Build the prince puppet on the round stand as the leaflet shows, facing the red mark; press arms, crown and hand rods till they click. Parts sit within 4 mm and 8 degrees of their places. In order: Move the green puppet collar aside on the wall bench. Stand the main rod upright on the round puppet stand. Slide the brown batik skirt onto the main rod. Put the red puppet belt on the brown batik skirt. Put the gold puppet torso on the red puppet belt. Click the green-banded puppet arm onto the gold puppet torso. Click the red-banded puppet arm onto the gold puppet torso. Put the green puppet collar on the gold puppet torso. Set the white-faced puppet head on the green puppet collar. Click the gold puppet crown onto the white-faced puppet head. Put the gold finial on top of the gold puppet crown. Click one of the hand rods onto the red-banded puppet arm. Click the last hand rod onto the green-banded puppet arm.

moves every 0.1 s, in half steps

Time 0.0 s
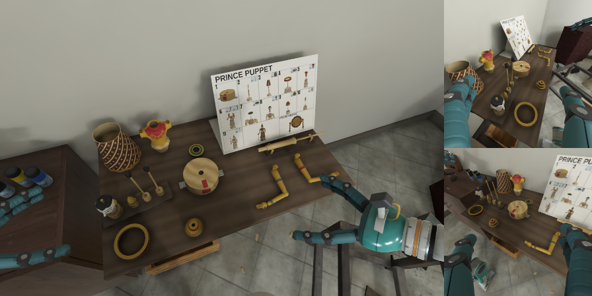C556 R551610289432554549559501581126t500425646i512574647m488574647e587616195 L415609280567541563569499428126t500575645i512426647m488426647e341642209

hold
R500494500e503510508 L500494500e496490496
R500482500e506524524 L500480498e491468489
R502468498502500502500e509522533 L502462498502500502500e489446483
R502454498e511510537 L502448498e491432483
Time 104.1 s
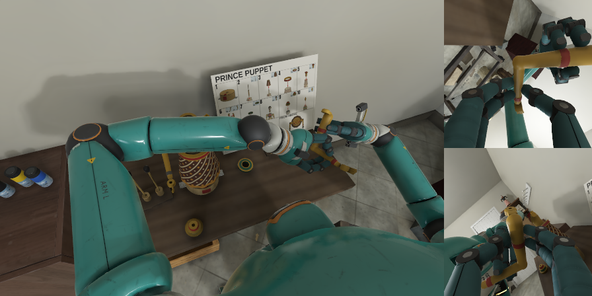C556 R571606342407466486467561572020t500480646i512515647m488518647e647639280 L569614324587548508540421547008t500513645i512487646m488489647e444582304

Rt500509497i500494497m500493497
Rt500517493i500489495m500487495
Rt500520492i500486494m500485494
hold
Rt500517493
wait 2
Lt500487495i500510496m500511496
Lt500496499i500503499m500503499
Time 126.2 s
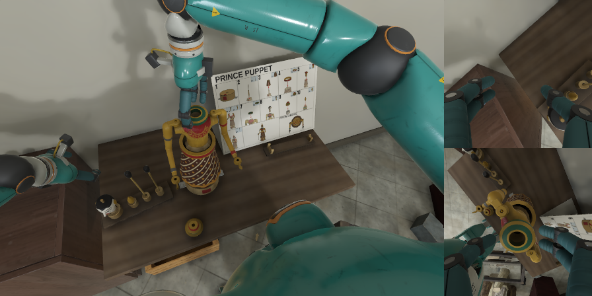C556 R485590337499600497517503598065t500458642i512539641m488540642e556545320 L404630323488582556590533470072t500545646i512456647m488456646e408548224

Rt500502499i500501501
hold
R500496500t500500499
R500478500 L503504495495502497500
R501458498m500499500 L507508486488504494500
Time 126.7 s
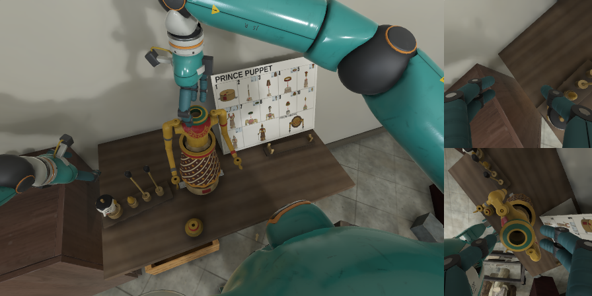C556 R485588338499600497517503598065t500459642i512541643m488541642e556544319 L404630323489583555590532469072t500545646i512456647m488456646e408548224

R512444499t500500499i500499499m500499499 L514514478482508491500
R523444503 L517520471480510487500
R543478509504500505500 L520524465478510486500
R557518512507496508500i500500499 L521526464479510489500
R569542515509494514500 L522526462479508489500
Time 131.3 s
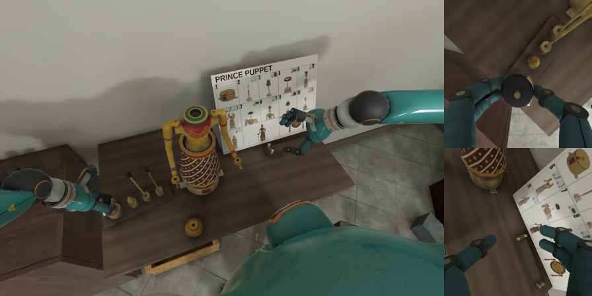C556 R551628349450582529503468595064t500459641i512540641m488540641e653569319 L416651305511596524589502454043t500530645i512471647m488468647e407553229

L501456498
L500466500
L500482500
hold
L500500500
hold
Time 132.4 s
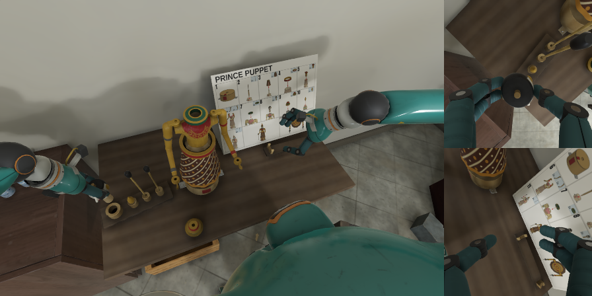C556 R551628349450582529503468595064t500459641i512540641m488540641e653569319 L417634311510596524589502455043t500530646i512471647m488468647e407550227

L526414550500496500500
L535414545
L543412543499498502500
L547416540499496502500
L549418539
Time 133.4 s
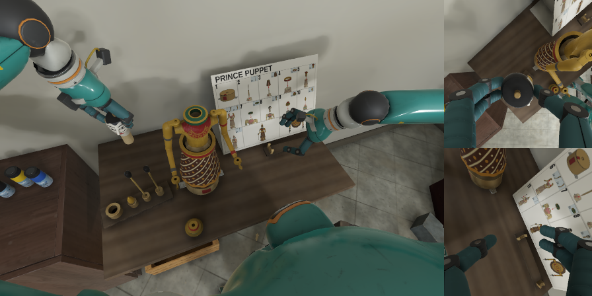C556 R551628349450582529503468595064t500459641i512540641m488540641e653569319 L444588333509597524592502460043t500530646i512471647m488468647e409550252

L569428527
L575430525500498500500
L577434525500498500500
L579436521500496500500
L586442517502496501500
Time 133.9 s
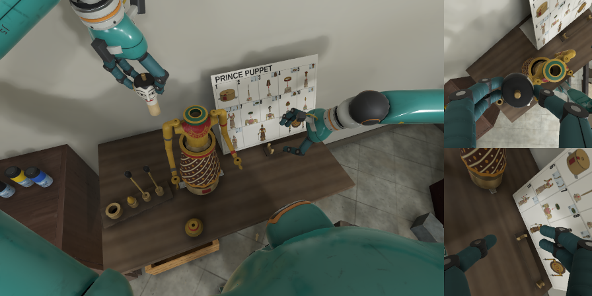C556 R551628349450582529503468595064t500459641i512540641m488540641e653569319 L464569339508597524593501463043t500530646i512471647m488468647e418545272

L589456510502496501500e548466554
L589482499499496502500
L575506490500496500500
L547526484500496500500
L520526483
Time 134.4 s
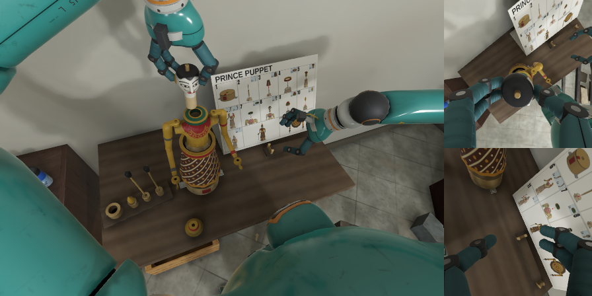C556 R552628349450582529503468595064t500459641i512540641m488540641e653569319 L485566339506597525594503466043t500530646i512471647m488468647e427540282

L506516489
L501504498
hold
L500500500498500499500
L500500500
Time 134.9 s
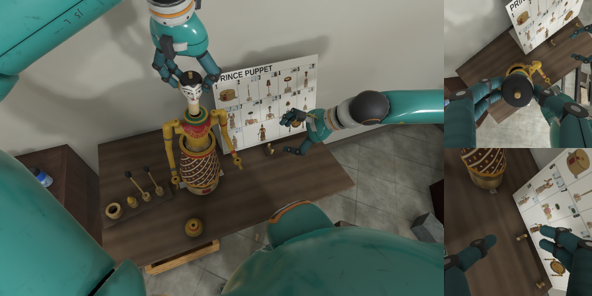C556 R551628349450582529503468595064t500459641i512540641m488540641e653569319 L486568337506597525594502467043t500530646i512471647m488468647e426541282

hold
L500500500500498500500
L500500500501494498500
L503500499501492498500
L503502499501492498500
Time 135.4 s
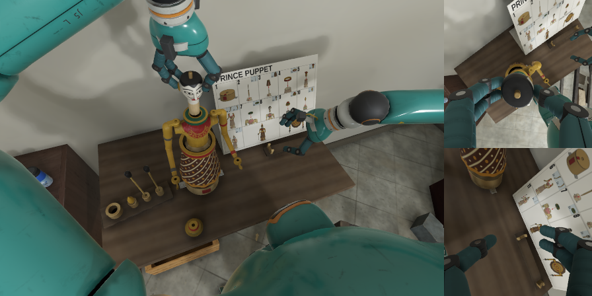C556 R551628349450582529503468595064t500459641i512540641m488540641e653569319 L486568337506597525595501470043t500530646i512471647m488468647e426540282

L503502499500494500500
L500500500500496500500
hold
hold
hold
L498502499502502501500
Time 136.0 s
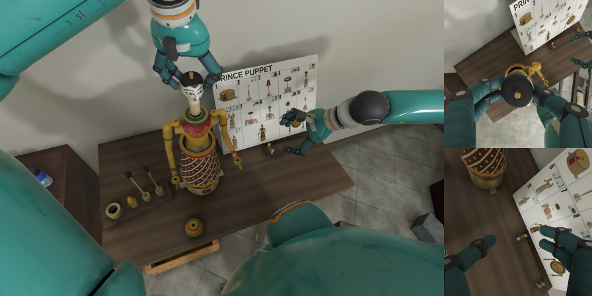C556 R551628349450582529503468595064t500459641i512540641m488540641e653569319 L486568337506597525596501473043t500530646i512471647m488468647e427540282

L498508499
L500512500
L500514500
L500518500
L500524500
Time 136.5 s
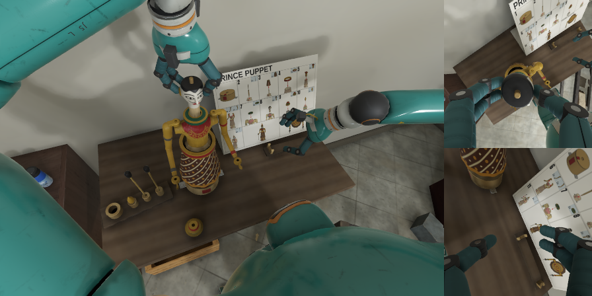C556 R551628349450582529503468595064t500459641i512540641m488540641e653569319 L486571337506596526596502472043t500530646i512471647m488468647e426542282

L500530500
L500532500
L500530500
L500524500
L500516500
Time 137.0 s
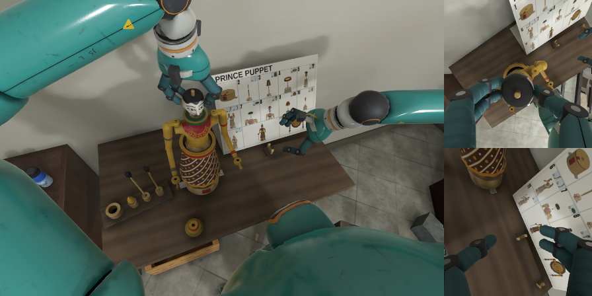C556 R551628349450582529503468595064t500459641i512540641m488540641e653569319 L486580337506597526596502472043t500530646i512471647m488468647e424545281

L500508500
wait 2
Lt500487497i500511498m500511498
Lt500496499i500504499m500504499
Lt500501500i500499500m500499500
Lt500502500i500498500m500498500
Lt500503500i500497500m500497500
Lt500504500i500496500m500496500
Lt500506500i500494500m500494500
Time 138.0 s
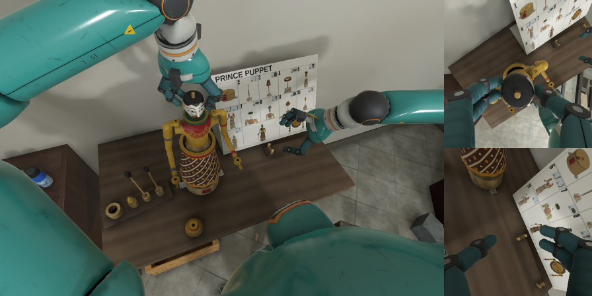C556 R551628349450582529503468595064t500459641i512540641m488540641e653569319 L486581337506596526596502472049t500533646i512469647m488466647e424546281

Lm500497500
Lm500499500
Lt500501500m500501500
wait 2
Rt500498501i500502501m500502501
Rt500493504i500508504m500509504
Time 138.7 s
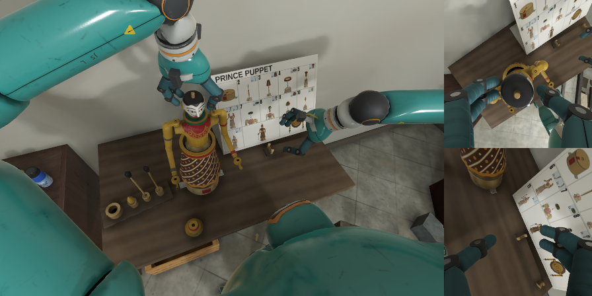C556 R551628349450582529503468595066t500458641i512541642m488541642e653569319 L486581337506596526596502472058t500538646i512463647m488463647e424546281

Rt500478506i500517506m500517506
Rt500471504i500525505m500525505
Rt500475502i500523503m500522503
Rt500485499m500514500
Rt500496500i500506500m500506500
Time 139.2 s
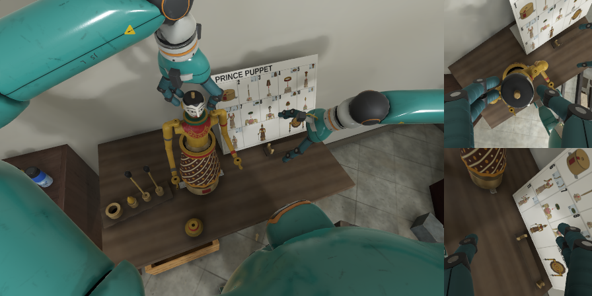C556 R551628349450582529503468595126t500426646i512570648m488570648e653569319 L486581337506596526596502472058t500538646i512463647m488463647e424546281

Rt500498499i500504499m500505499
Rt500498499
R492494494t500508499i500494499m500493499 L499488497
R479486480498500499500t500512500i500489500m500489500 L498466490
R462476464497500496500t500513500i500489500m500489500 L484448483502498501500t500491500i500508500m500508500e497474480
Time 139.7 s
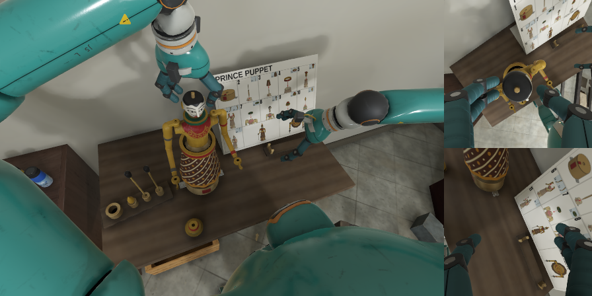C556 R548626346451582528503469595112t500435646i512564647m488564647e652569320 L486576336506596526596502472058t500538646i512463647m488463647e424544281

R446466447497500496500t500510499i500490499m500490499 L463444472504496502500t500488500i500512500m500512500e485472460
R436460437496500495500t500507500i500490500m500490500 L437458465506494501500t500498500i500501500m500501500
R431458433495500493500t500506500i500489500m500489500 L413486464510492503500t500494499i500505499m500505499
R430458432495498493500t500505500i500489500m500489500 L400512466512490502500t500497500i500504500m500504500
R428464431494498495500t500506500i500489500m500489500e400472536 L399534472512490502500t500493499i500505499m500505499
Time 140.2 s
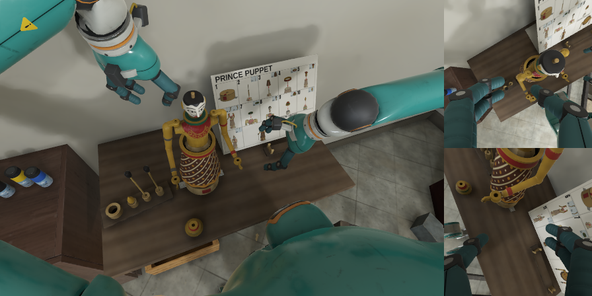C556 R533617331455586525501473596089t500444646i512551647m488551647e632565332 L467570328502594533598505479040t500528645i512471646m488471646e414543262

R428468431495500493500t500507500i500489500m500489500e389468530 L406548478512490504500t500489497i500508498m500508498
R427472428495500493500t500508500i500496500m500496500e382468522 L412560483510492503500t500499500i500502500m500502500
R424480429493498492500t500508500i500496500m500495500 L414570487511492501500t500497500i500503500m500503500
R423488431491498491500t500509500 L418574489511492501500t500505501i500498501m500499501
R422502433490498488500t500499500i500497499 L423576492510492503500t500503501
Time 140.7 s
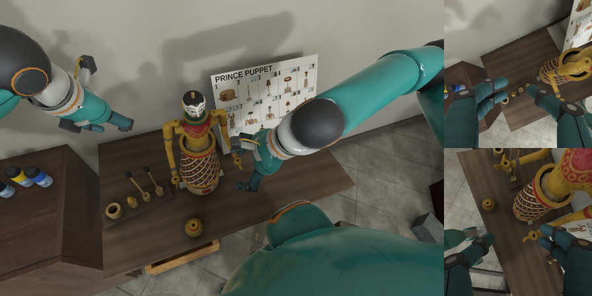C556 R511610309463591518498480598068t500456646i512541647m488541647e600558337 L440589324497590544599509489031t500524645i512476646m488476646e408546235

R423520435489498487500t500499500i500498500 L426578495510492503500
R428540444488498485500t500501500i500499500 L428582496509492500500
R435560455488498485500t500506500i500498500m500497500 L428582496509492500500
R446578465489498487500t500503500i500501500m500500499 L428582499510494503500
R455588474490498488500t500502500i500498500m500498500 L430584500510494503500
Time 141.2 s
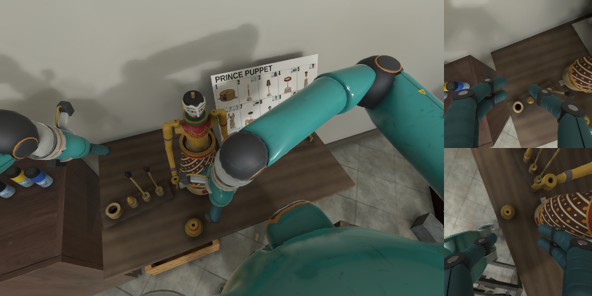C556 R495623297475596508495490599064t500458646i512539647m488539647e572564332 L422609323492586550599511496034t500526646i512475646m488475646e409546222

R462592482490498488500i500501500m500501500 L432582501509492500500
R466596487489498490500 L433578499509492500500
R469594491491498491500 L445566498508494502500
R472590492493498492500 L458548498505496503500
R477576492494500495500 L473528500
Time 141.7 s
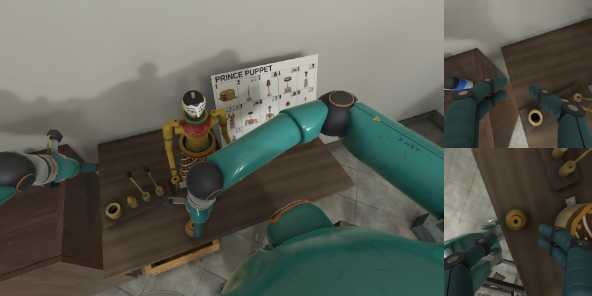C556 R485651293486599499492500600064t500458646i512540647m488539647e560579327 L405629323488582555599513502034t500526646i512475646m488475646e409548223

R485558494497500496500 L488512501
R490534497499500497500
R496514500
hold
R500500500 L500500500
hold
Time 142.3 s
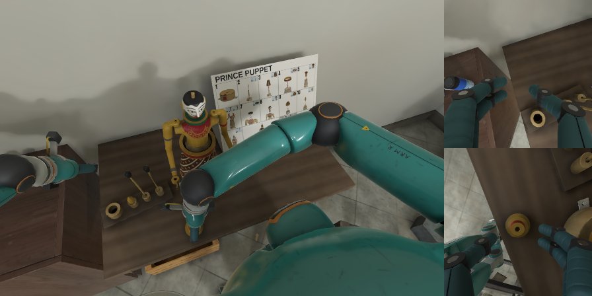C556 R483658292487599498492501600064t500458646i512540647m488539647e557584324 L404630323488582556599513502034t500526646i512475646m488475646e408548224

R500508500
R498522499
R497534496500498500500
R496538498
R496536498t500505500i500495500m500495500
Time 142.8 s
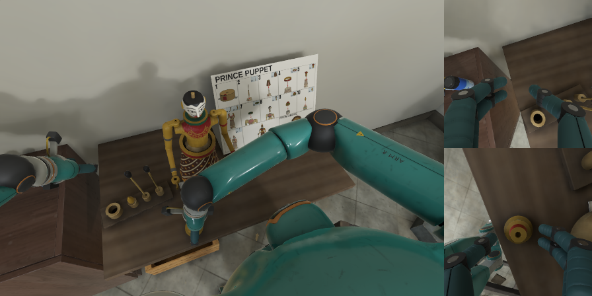C556 R482665292487599498492501600064t500458646i512540647m488539647e556588322 L404630323488582556599513502034t500526646i512475646m488475646e408548224

R496530498
R498520499t500505500i500495500m500495500
Rt500505500i500495500m500495500
R500502500t500505500i500495500m500495500
Rt500505500i500495500m500495500
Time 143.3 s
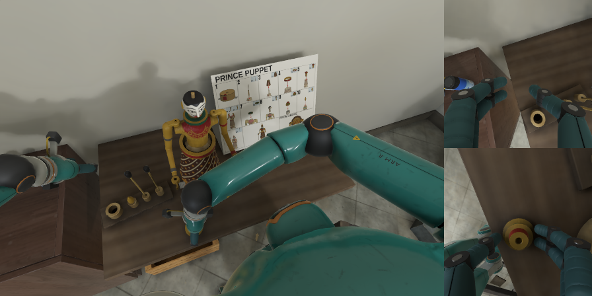C556 R482669292487599498492501600049t500466646i512533647m488532647e555591321 L404630323488582556599513502034t500526646i512475646m488475646e408548224

Rt500505500i500495500m500495500
Rt500505500i500495500m500495500
Rt500505500i500495500m500494500
Rt500506500i500495500m500494500
Rt500501500i500495500m500499500
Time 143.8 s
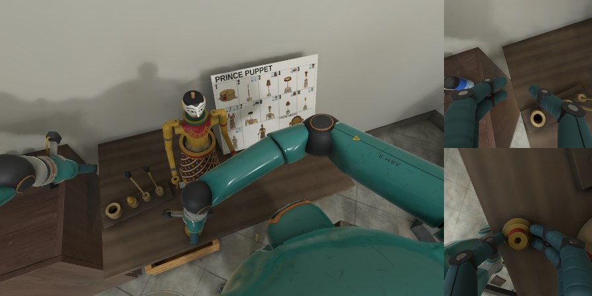C556 R482668292487599498492501600038t500471646i512526647m488527647e555591321 L404630323488582556599513502034t500526646i512475646m488475646e408548224

Ri500495500
Rt500507498i500496499m500494498
Rt500519494i500489497m500485496
Rt500525491i500485495m500481494
Ri500485495
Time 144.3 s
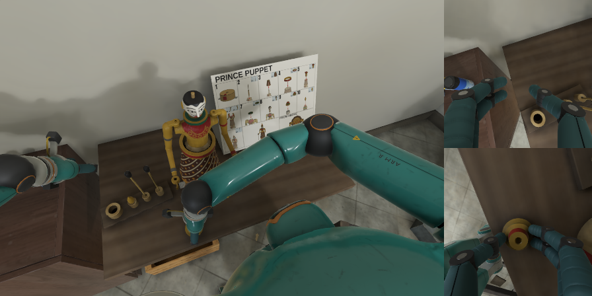C556 R482668292487599498492501600035t500473645i512524647m488526647e555591321 L404630323488582556599513502034t500526646i512475646m488475646e408548224

R500492500t500522492
R500478500i500484495m500481494
R499470502t500522492m500480494
R500468500
R500476500t500523492
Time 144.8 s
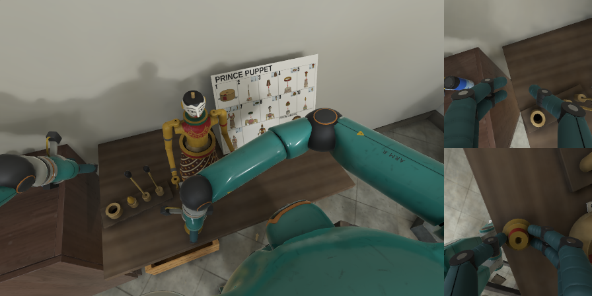C556 R482663292487599498492501600034t500474645i512523646m488526647e556587322 L404630323488582556599513502034t500526646i512475646m488475646e408548224

hold
hold
hold
R506478501499502502500
R513454505499504502500
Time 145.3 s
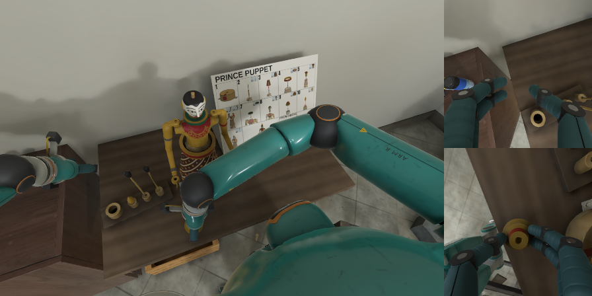C556 R483658292486599498493501600034t500474645i512523646m488527647e556586323 L404630323488582556599513502034t500526646i512475646m488475646e408548224

R520430510500506500500
R523412512500506500500
R524402515500508500500
R525400517500510500500t500526490i500482494m500477493
R524400519500510500500t500529488i500480493m500475492
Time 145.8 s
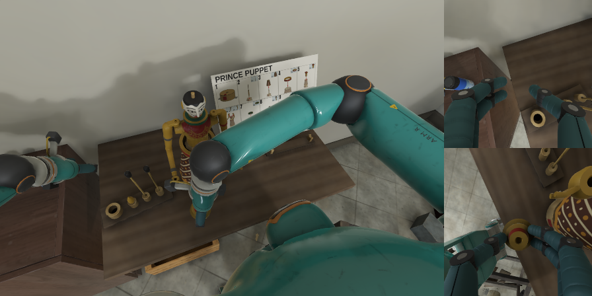C556 R489633296486599499500501600034t500474645i512523646m488527647e563572329 L404630323488582556599513502034t500526646i512475646m488475646e408548224

R525400522500510500500t500529487i500479492m500474491
R524400524500510500500
R523400525500510500500
R521400529499510502500
R519400533499512502500
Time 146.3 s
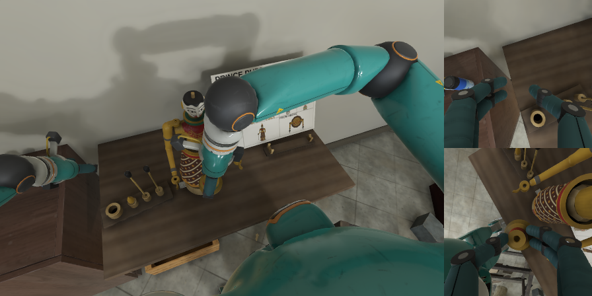C556 R495606303484599501510501600028t500478644i512520645m488525647e572557331 L404630323488582556599513502034t500526646i512475646m488475646e408548224

R517402536500514500500t500523491i500483494
R515404540500514500500t500517494i500488496m500480493
R514406543502514501500
R511408548502516501500
R506412553501518503500m500480494
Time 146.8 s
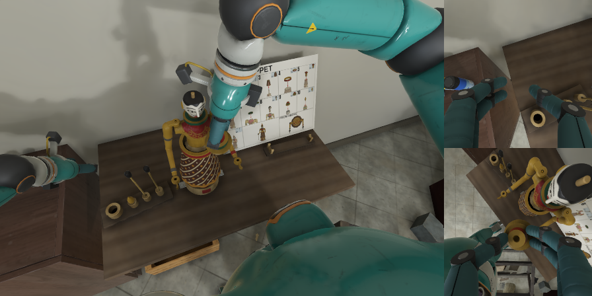C556 R499582314484599503522500597029t500477644i512520645m488525647e578543330 L404630323488582556599513502034t500526646i512475646m488475646e408548224

R503414560501520503500
R493422566501524503500
R481432571501526503500
R460460567502518501500t500519493i500488496m500479493
R444486556502510501500
